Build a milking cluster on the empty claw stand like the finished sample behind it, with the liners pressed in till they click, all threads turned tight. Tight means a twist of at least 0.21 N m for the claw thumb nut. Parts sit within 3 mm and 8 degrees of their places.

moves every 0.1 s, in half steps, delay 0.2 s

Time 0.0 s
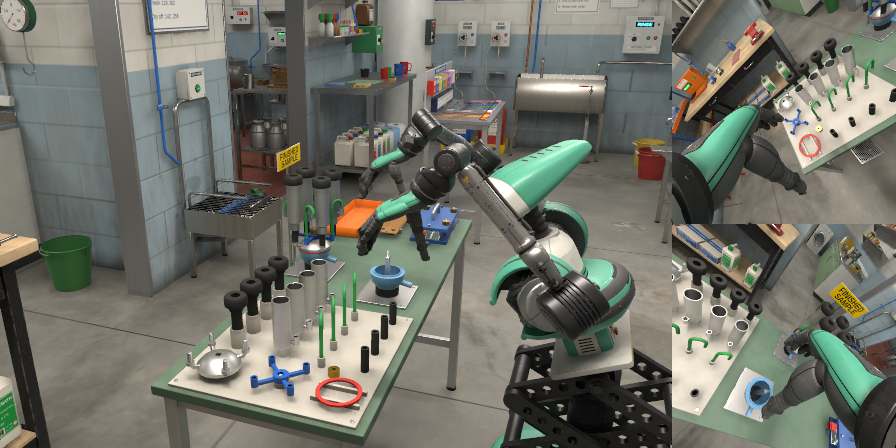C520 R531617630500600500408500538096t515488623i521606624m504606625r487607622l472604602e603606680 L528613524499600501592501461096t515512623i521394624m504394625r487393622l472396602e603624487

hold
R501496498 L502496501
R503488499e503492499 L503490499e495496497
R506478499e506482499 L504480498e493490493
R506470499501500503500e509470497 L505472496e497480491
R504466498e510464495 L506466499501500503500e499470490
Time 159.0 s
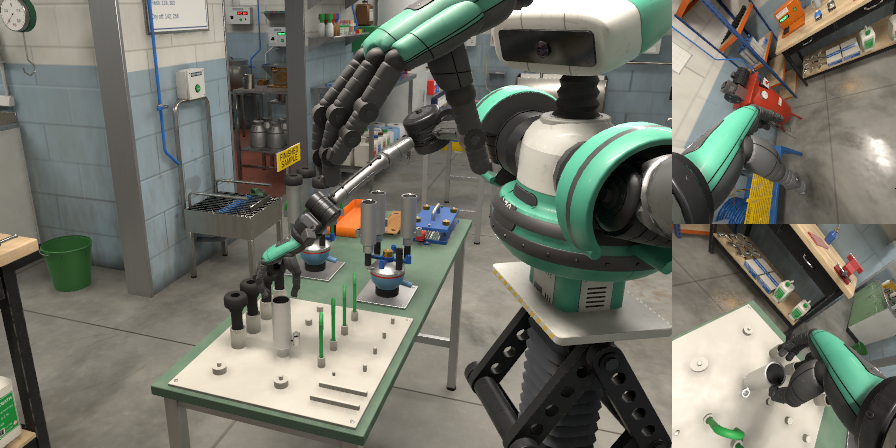C520 R466652564500600500400500509050t515514625i524579625m507580626r490540566l478539559e554569607 L514529362499600500599501512096t515512623i521394624m504394625r487393622l472396602e607527367

R500520500
R500530500
R500532500
R500528500
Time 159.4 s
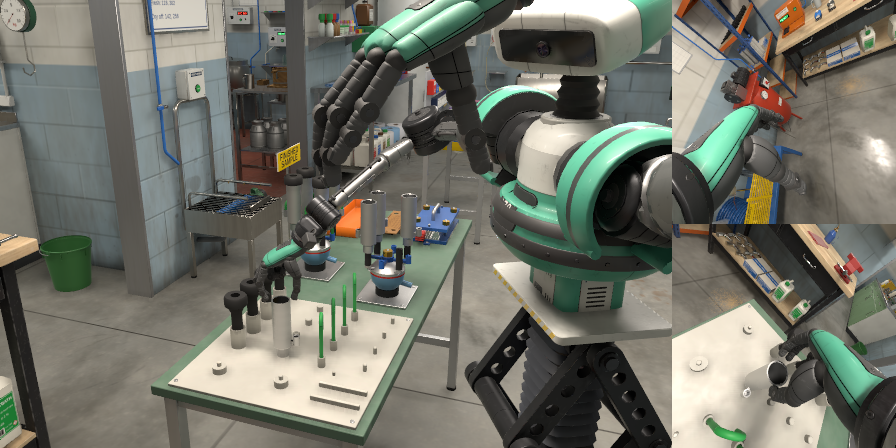C520 R466655564500600500400500509050t515514625i524579625m507580626r490540566l478539559e553570607 L514529362499600500599501512096t515512623i521394624m504394625r487393622l472396602e607527367

R500518500
R500510500
hold
hold
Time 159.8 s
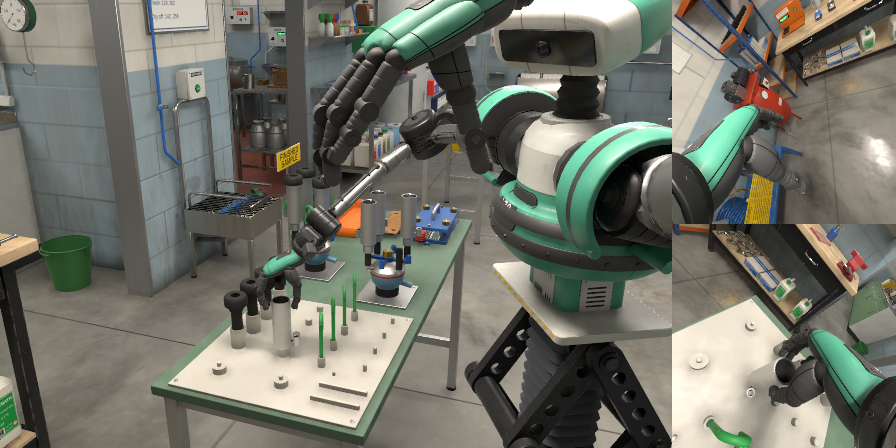C520 R466660564500600500400500509050t515514625i524579625m507580626r490540566l478539559e552572606 L514529362499600500599501512096t515512623i521394624m504394625r487393622l472396602e607527367

hold
Rt500505500i500495500m500494500
hold
Rt500505500i500495500m500494500
Rt500505500i500495500m500494500
Rt500500499i500495500m500499500
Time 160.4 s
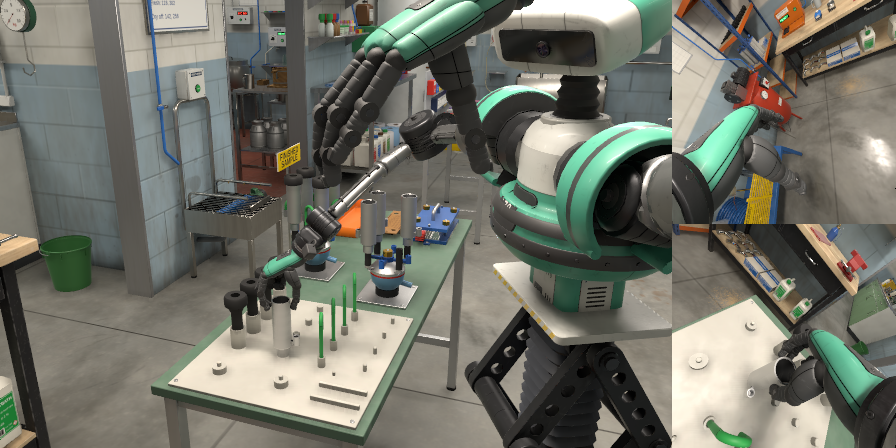C520 R466660564500600500400500509043t515517625i524575626m507575626r490540566l478539559e552572606 L514529362499600500599501512096t515512623i521394624m504394625r487393622l472396602e607527367

Ri500495500
Rt501507499i500498499m500496498
Rt501519497i499494498m499490497r500500498l501500498
Rt502520496r500500497
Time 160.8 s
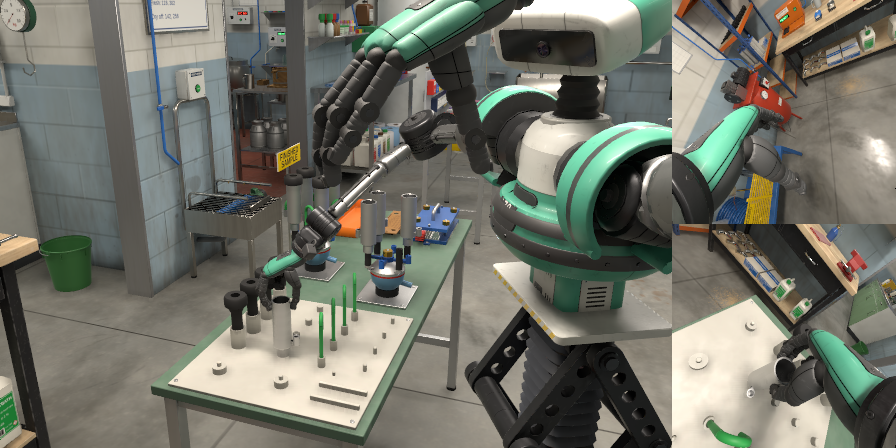C520 R466660564500600500400500509040t515517624i524570626m507573626r490540566l478539559e552572606 L514529362499600500599501512096t515512623i521394624m504394625r487393622l472396602e607527367

Rt501521496i499492498m500490497r500500497l501500497
R500484500t501521495i499490498m500489496r500500497
R500456500500502500500t501522495m500488496r500500497l500500498
R502424504500512500500t501523494i499489498r500500497l500500498
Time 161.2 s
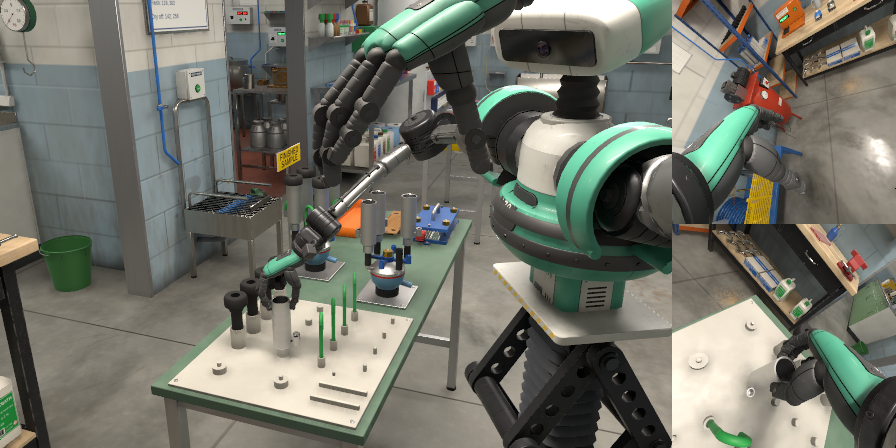C520 R466660564500600500400500509036t515520624i524571625m506572625r490540563l479539556e552572606 L514529362499600500599501512096t515512623i521394624m504394625r487393622l472396602e607527367

R511400509500528500500t502525494m500487496r500500497l500501498
R530396527500544500500t502528492i498487497m500485495r500501497l500501498
R555408548501556498500t502529492l500501498
R574428567501562498500r500501498l500501498
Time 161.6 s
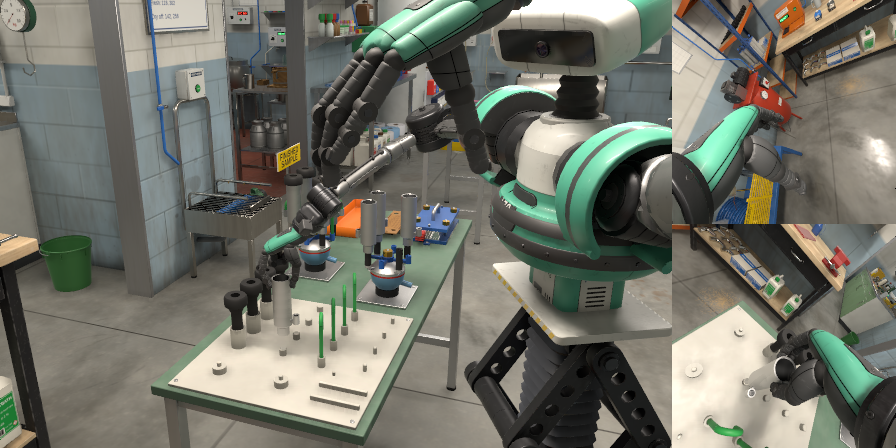C520 R467644566500600500403500523036t515520624i524570625m506572625r490540559l479540554e555568608 L514529362499600500599501512096t515512623i521394624m504394625r487393622l472396602e607527367

R585444579501564498500r500501498
R590456585501562498500l500501499
R594464587501560498500
R597468586499558497500r499502499
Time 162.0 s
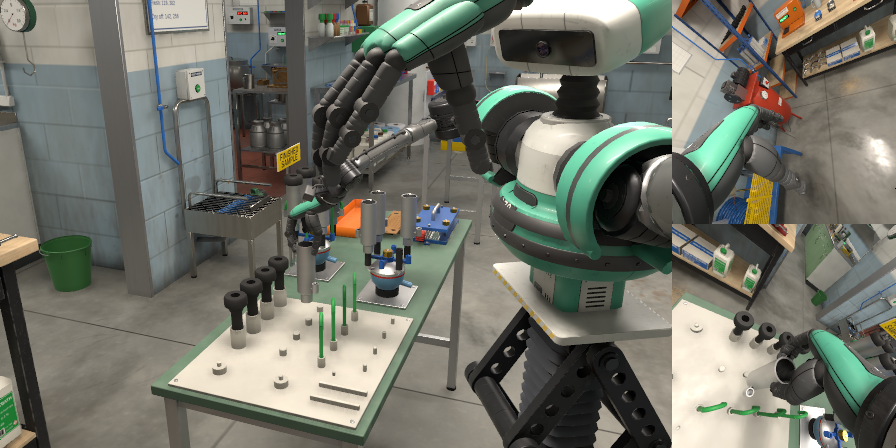C520 R483630580500600500421500562035t515520624i524570625m507572625r490541557l478541551e568562613 L514529362499600500599501512096t515512623i521394624m504394625r487393622l472396602e607527367

R597470586499558497500e586482503
R596472588501560498500e585486498
R596476588501560498500e581488493
R597480589499560497500
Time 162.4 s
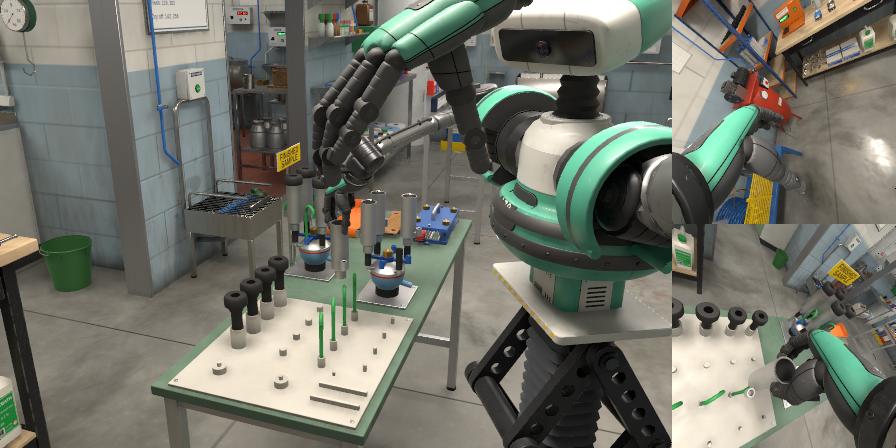C520 R502624598500600499453501588035t515520624i524570625m507572625r490543556l478542551e586557615 L514529362499600500599501512096t515512623i521394624m504394625r487393622l472396602e607527367

R597480589499562497500
R597482589501564498500
R596486588501564498500
R587490580501562498500e541498484
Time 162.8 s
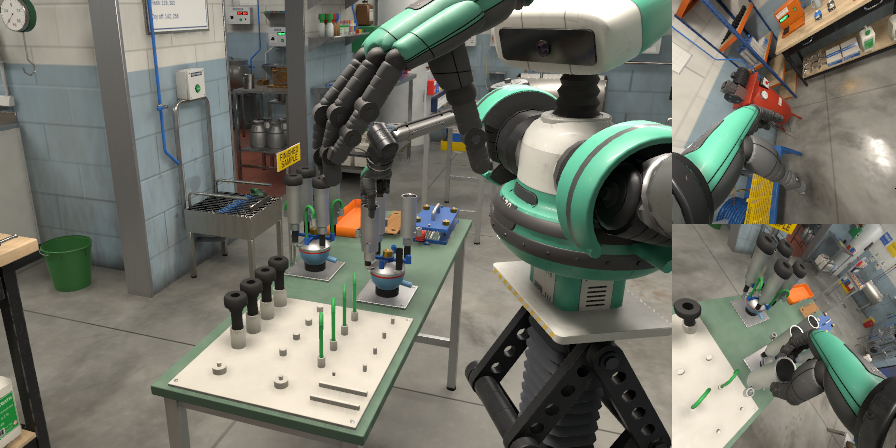C520 R522620616500600499495501600035t515521624i524570625m507572625r489543556l478542551e603554613 L514529362499600500599501512096t515512623i521394624m504394625r487393622l472396602e608527367

R575494568502560497500e525504490
R553496546501548498500
R524496522
hold
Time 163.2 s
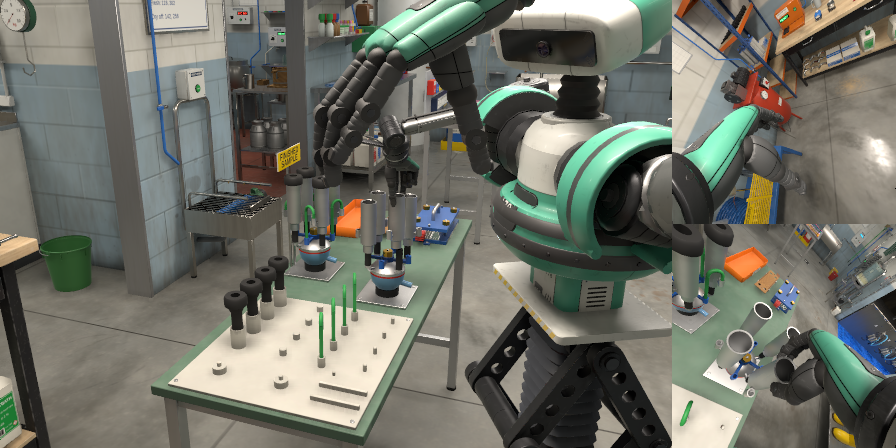C520 R539618632500600499538501592035t515521624i524570625m507572625r489543556l478542551e613553609 L514529362499600500599501512096t515512623i521394624m504394625r487393622l472396602e607527367

R498498499501500498500
hold
hold
R500500500
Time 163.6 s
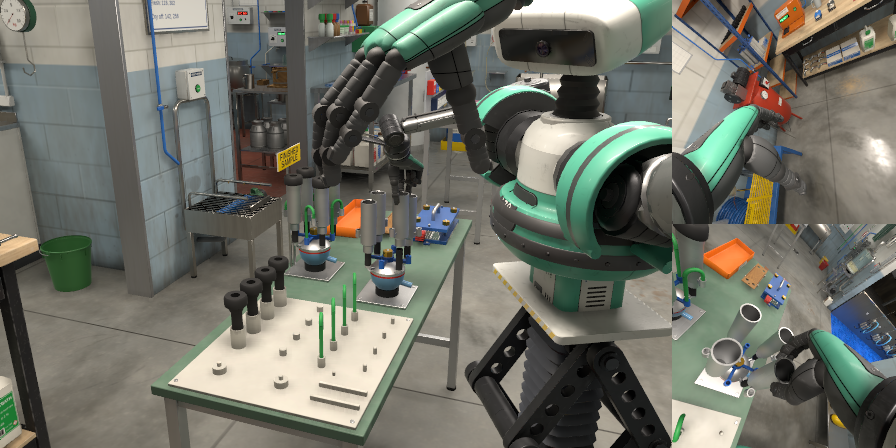C520 R541618633501600499544501590035t515521624i524570625m507572625r489543556l478542551e613553609 L514529362499600500599501512096t515512623i521394624m504394625r487393622l472396602e607527367

R500502500
R501504498502498501500
R501506498
R501506498502498501500
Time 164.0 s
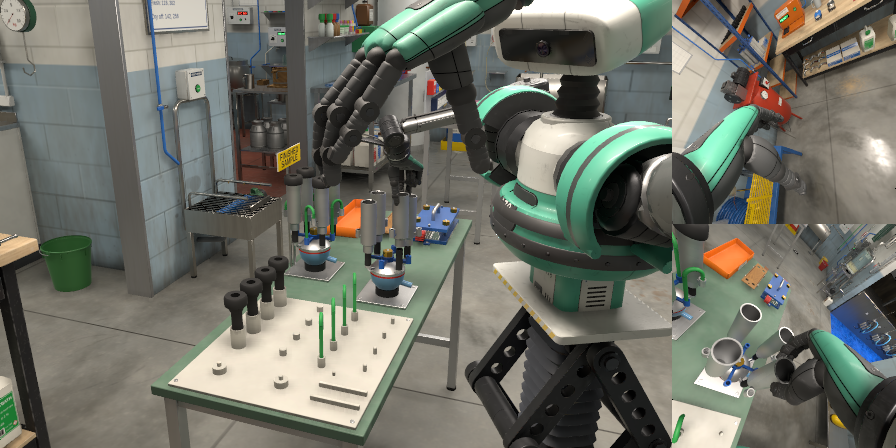C520 R541619633501600499544501590035t515521624i524570625m507572625r489543556l478542551e613553609 L514529362499600500599501512096t515512623i521394624m504394625r487393622l472396602e607527367

R498508499
R500508500
R500508500
R500508500
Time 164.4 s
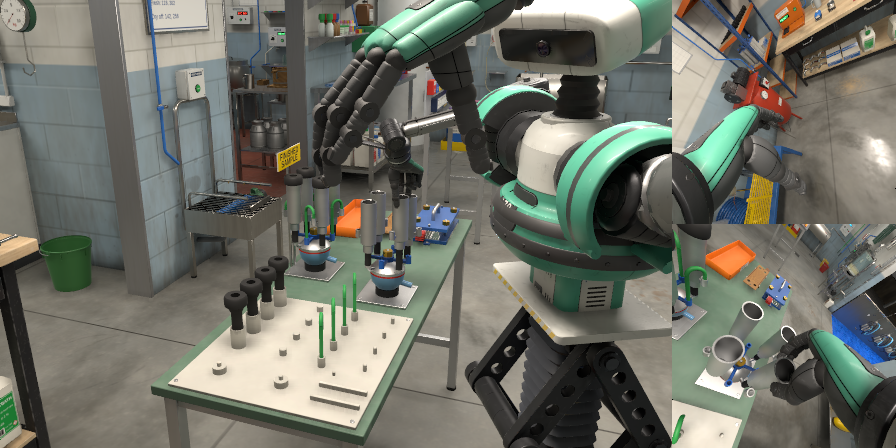C520 R541621633500600500542500591035t515521624i524570625m507572625r489543556l478542551e613553609 L514529362499600500599501512096t515512623i521394624m504394625r487393622l472396602e607527367

R499510502
R499508502
R500508500
R500508500
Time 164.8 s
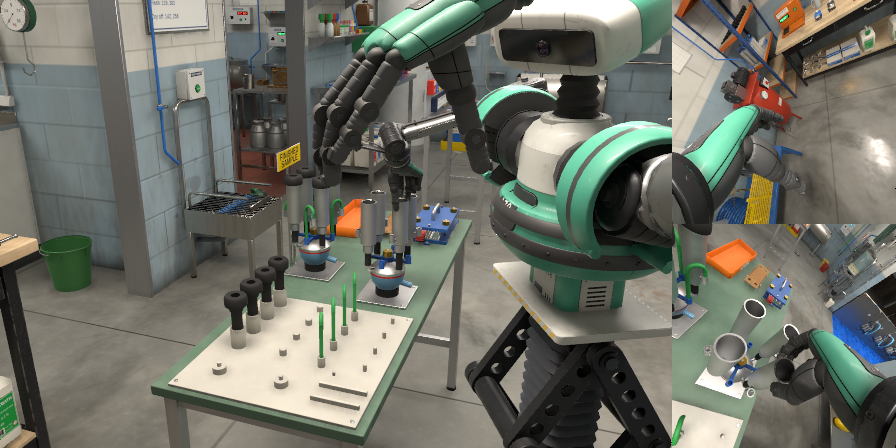C520 R541623633500600500542500591035t515521624i524570625m507572625r489543556l478542551e613553610 L514529362499600500599501512096t515512623i521394624m504394625r487393622l472396602e608527367

R500508500
R500508500
R501510498
hold
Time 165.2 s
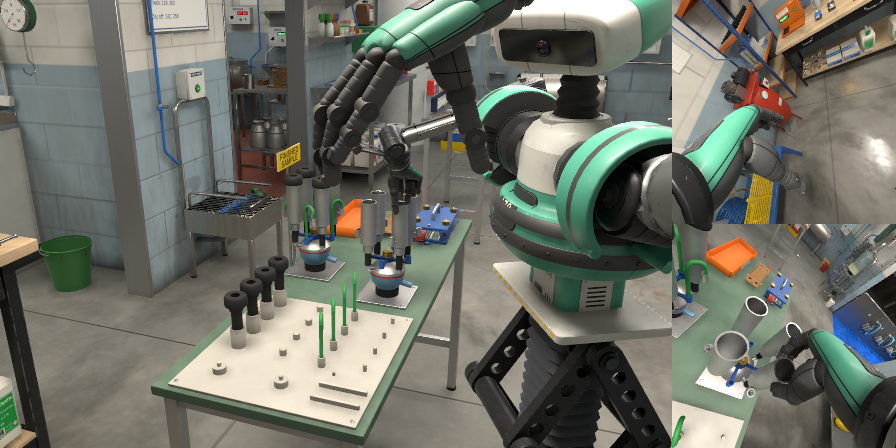C520 R540625634500600500542500591035t515521624i524570625m507572625r489543556l478542551e612553610 L514529362499600500599501512096t515512623i521394624m504394625r487393622l472396602e608527367

R502502497
R500500500
hold
Rt503529492i498486496
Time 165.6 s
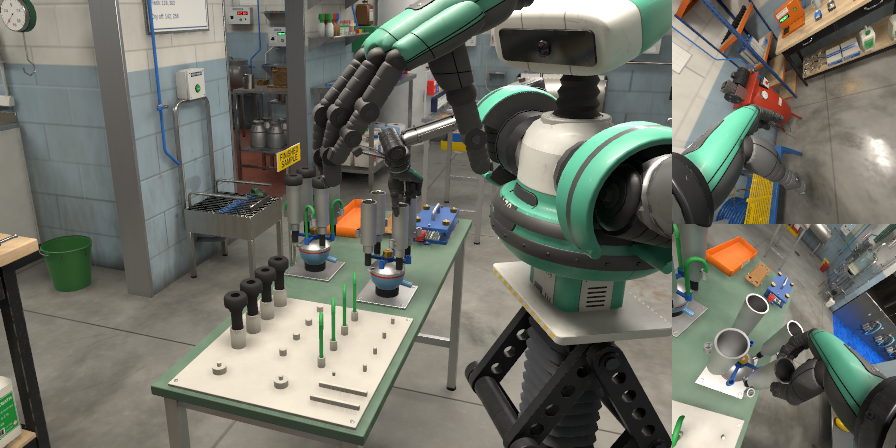C520 R541626633500600500542500591035t515521624i524570625m507572625r489543556l478542551e612553610 L514529362499600500599501512096t515512623i521394624m504394625r487393622l472396602e608527367

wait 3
R500502500t502519496i498491498m500490497
Rt500505499i500498499m500497499
Rt500499500i500501500m500501500
Rt500499500i500501500m500501500
Rt500499500i500502500m500502500
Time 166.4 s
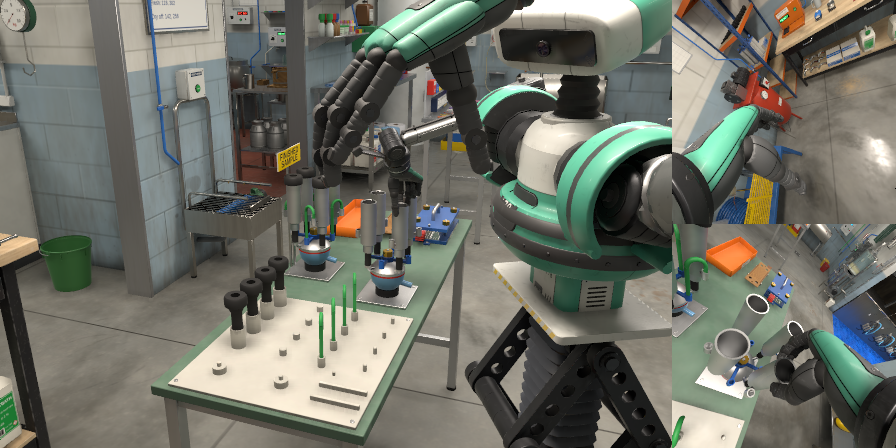C520 R541626633500600500542500591037t515520624i524570625m507572625r489543556l478542551e611553610 L514529362499600500599501512096t515512623i521394624m504394625r487393622l472396602e608527367

Rt500498500i500503500m500502500
Rt500494500i500507500m500507500r500499502l500499501
R500498500t500496500m500505500r501497503l501498505
Rr500499505l500499503
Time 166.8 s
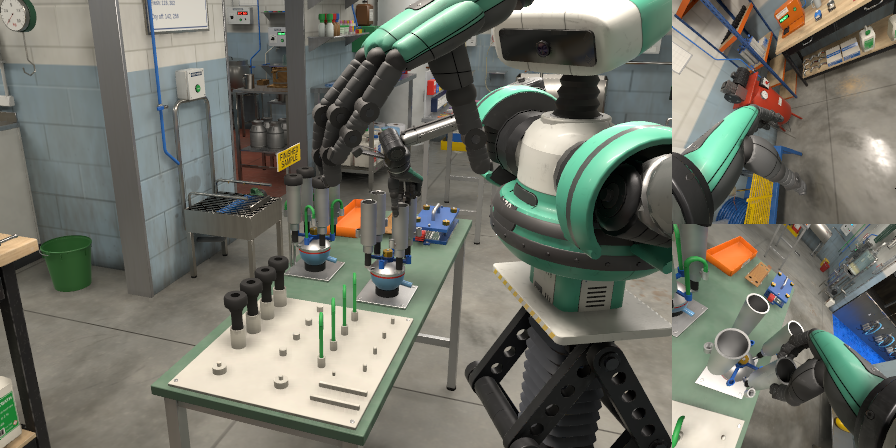C520 R541626633500600500542500591041t515517624i524573625m507575626r489543556l478542551e611553610 L514529362499600500599501512096t515512623i521394624m504394625r487393622l472396602e607527367

Ri499502500r500499503l501498503
Rr500500502l501498503
R500496500t500501500r500500502
R500492500r500500502
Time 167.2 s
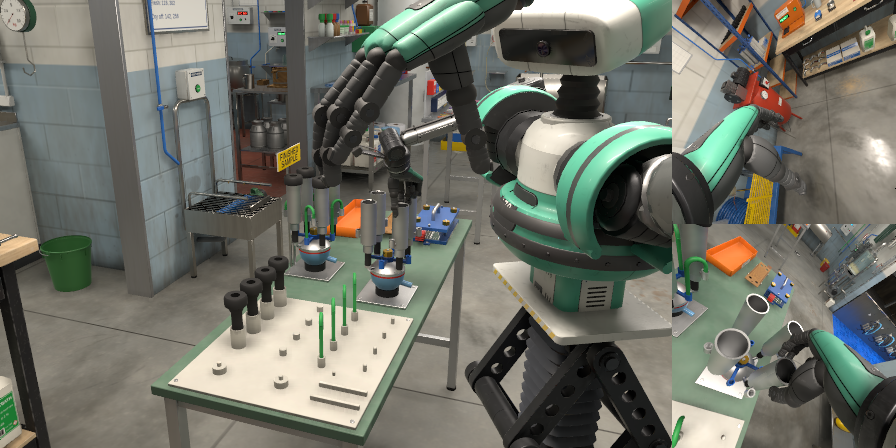C520 R541626633500600500542500591051t515514624i524579625m507580626r490541560l478540555e611553610 L514529362499600500599501512096t515512623i521394624m504394625r487393622l472396602e608527367

R500486500r500500502l500500502
R500478500r500500502
R500468500r500500502
R500460500r500500502l500501501
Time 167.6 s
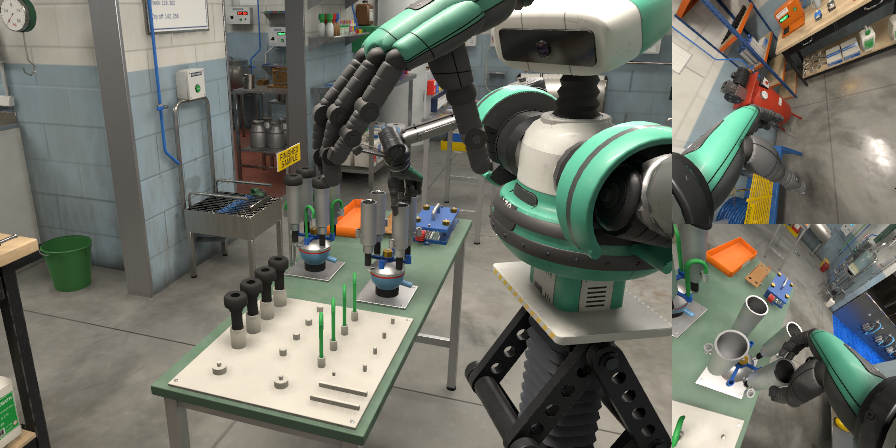C520 R541625633500600500542500591050t515514624i523579625m507580626r490541563l479538558e612553610 L514529362499600500599501512096t515512623i521394624m504394625r487393622l472396602e607527367

R500458500
R500464500r500500501
R500480500
hold
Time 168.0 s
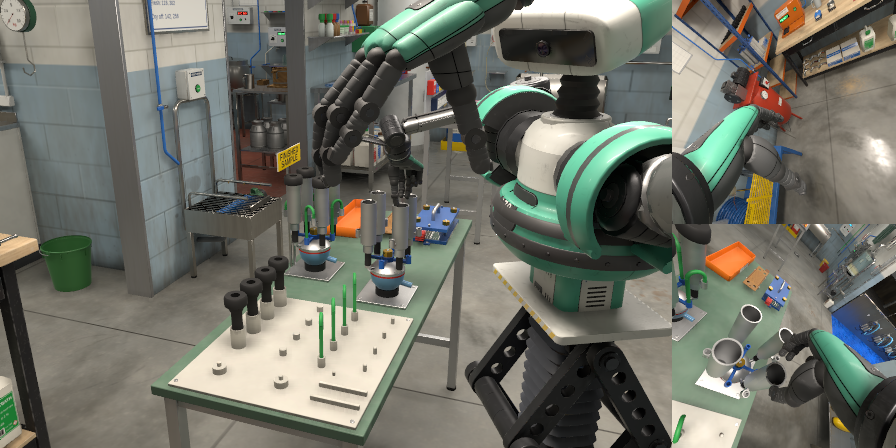C520 R541617633500600500542500591050t515514624i523579625m507580626r490541565l478539559e614552609 L514529362499600500599501512096t515512623i521394624m504394625r487393622l472396602e607527367

hold
hold
Rt501498500i500502501m500498499
Rt500492501i498510502m499484492
Rt500483500i495518500m498469474
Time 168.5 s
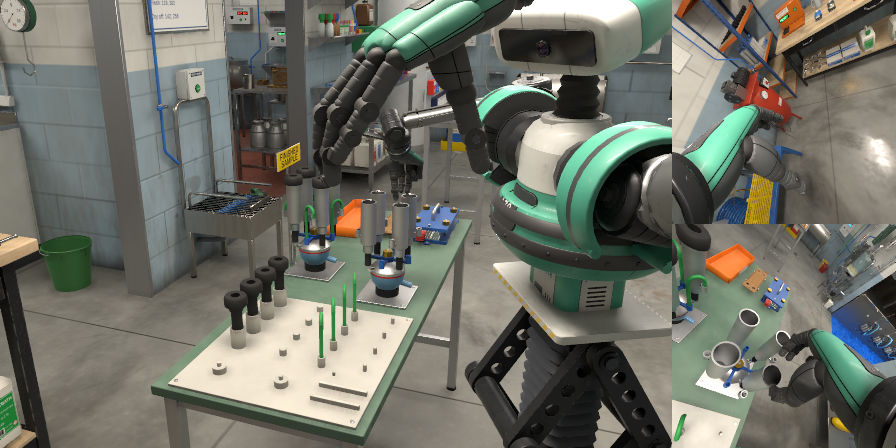C520 R541615633500600500542500591050t515514624i523580625m507580626r490541566l478539560e614552609 L514529362499600500599501512096t515512623i521394624m504394625r487393622l472396602e608527367

Rt500478499i494521498m499471461
Rt500482498i494515497m499484462
Rm500495480
Rm501498491
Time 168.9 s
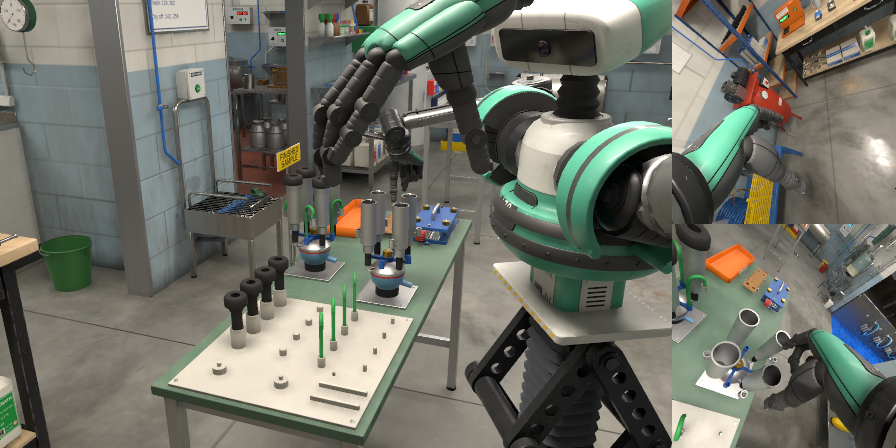C520 R541615633500600500542500591065t515494625i519601625m504546591r490541566l478539560e614552609 L514529362499600500599501512096t515512623i521394624m504394625r487393622l472396602e608527367

Rm501499496
Rt500505501i499499500
R491498496497502501500t500511501i499494501
R479494491494506501500t500515501i500489501
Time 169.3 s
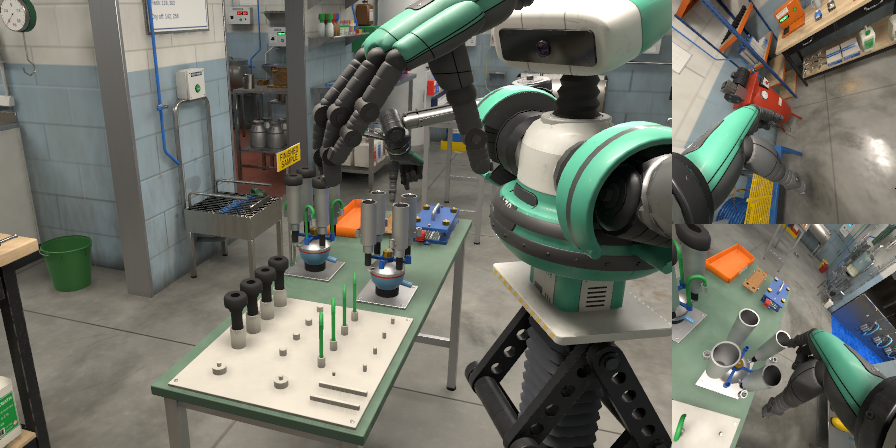C520 R541615633500600500542500591071t515488623i515605624m506544575r490541566l478539560e614552609 L514529362499600500599501512096t515512623i521394624m504394625r487393622l472396602e607527367

R470494488493508503500t500513500i500486501
R464496486492508505500t500512500i500487500
R460502481492510505500t500513500i500487500
R456510476492512505500t500514500i500488500
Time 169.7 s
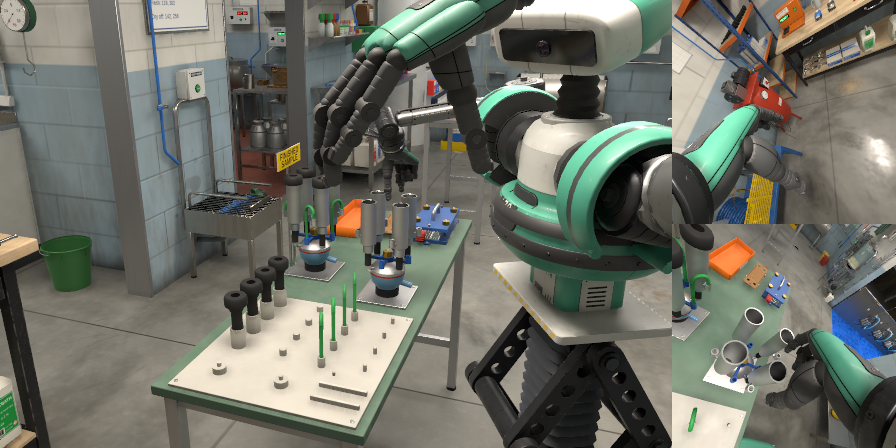C520 R536614631498600496546504589047t515505624i515591625m506544575r490541566l478539560e610553610 L514529362499600500599501512096t515512623i521394624m504394625r487393622l472396602e608527367

R454518475491514506500t500512500i500488500
R454524475488514507500t500509500i500488500
R460534474487516508500t500508500i500488500
R465544473486516510500t500499500i500498500
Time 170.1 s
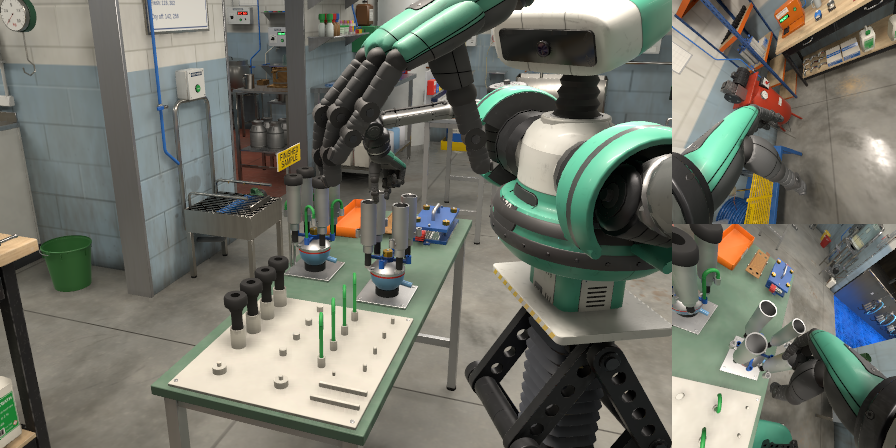C520 R527616626494599490554512584023t515521624i515575625m506544575r490541566l478539560e601555613 L514529362499600500599501512096t515512623i521394624m504394625r487393622l472396602e608527367

R471552474485518512500t501508498i501491498m500500498r500500499l501500499e473516504
R475554476485520512500t500502500i500496500m500500499r500500501l501500500
R481556478484520514500t500503500r500500501
R487562480484520514500t500499500i500501500m500500501
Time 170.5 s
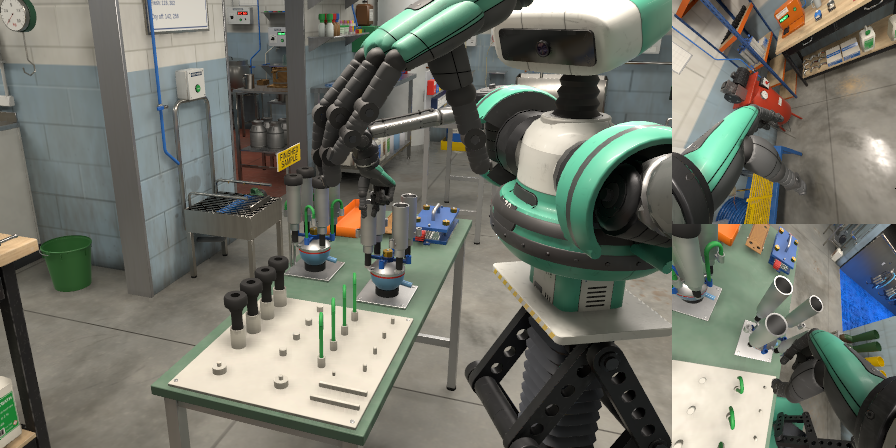C520 R519626620485597481562524574012t515528624i516565624m507544574r490541565l479539559e594558615 L514529362499600500599501512096t515512623i521394624m504394625r487393622l472396602e608527367

R489564484486520515500t501512497i502489497m500500499r500500498l500500499
R493562486485522516500t500502500i500499500m500500501r500499500l500499500
R495562490485522516500t500506499i500495499m500500499r500500499l500500499
R497562491485524519500t500495502i499505502m500500501r500500501l500500501
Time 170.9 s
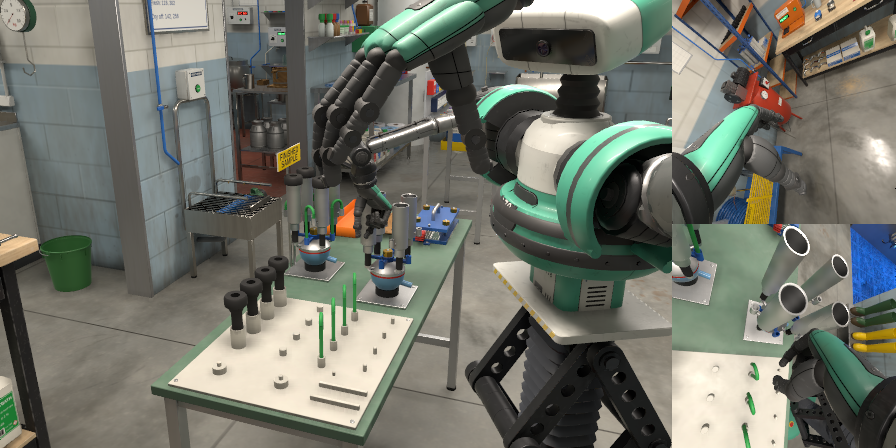C520 R515639616472592474569538561003t516533623i516559624m507544573r490540565l479539559e591559615 L514529362499600500599501512096t515512623i521394624m504394625r487393622l472396602e608527367

R498558492487524520500i499504501
R502550497488522518500e514510500
R504546498489520517500t500499500
R504542498489520517500
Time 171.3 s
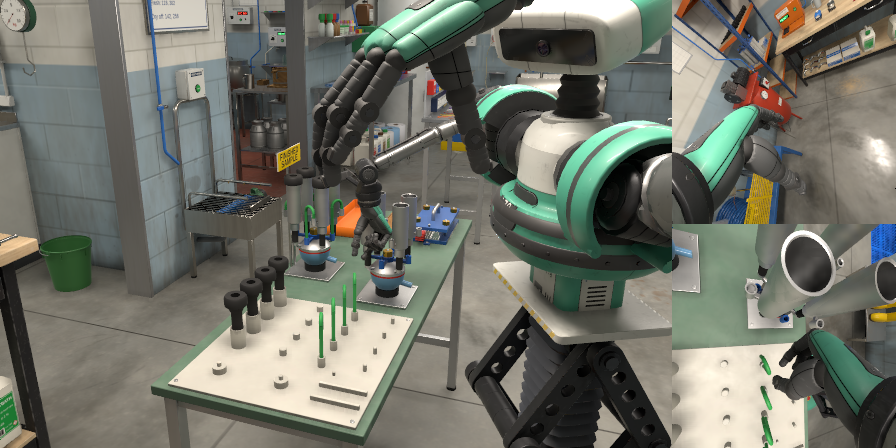C520 R514651614456585470572553544008t515530624i515563625m507543574r490540566l479539560e592559615 L514529362499600500599501512096t515512623i521394624m504394625r487393622l472396602e608527367

R503530499491516513500
hold
hold
hold
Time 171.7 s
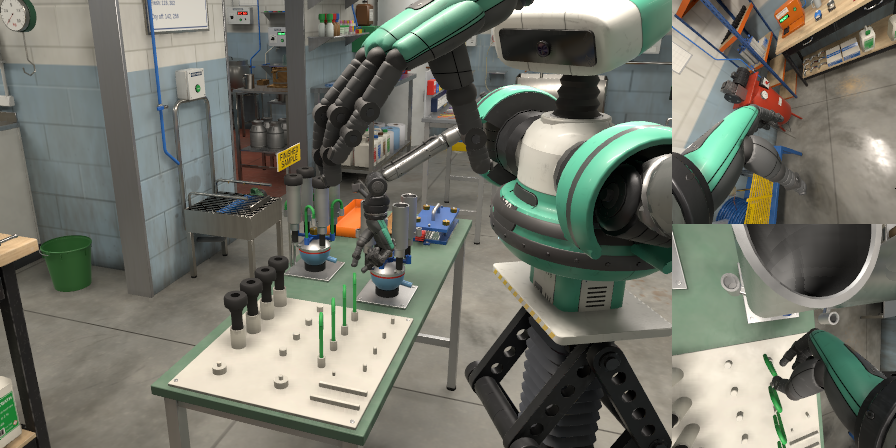C520 R514659614443577471571563531009t516530624i515563625m507544574r490540566l479539560e594561615 L514529362499600500599501512096t515512623i521394624m504394625r487393622l472396602e607527367

R500508493502500501500
R498516489501500503500
R493522488501500503500
R488520492
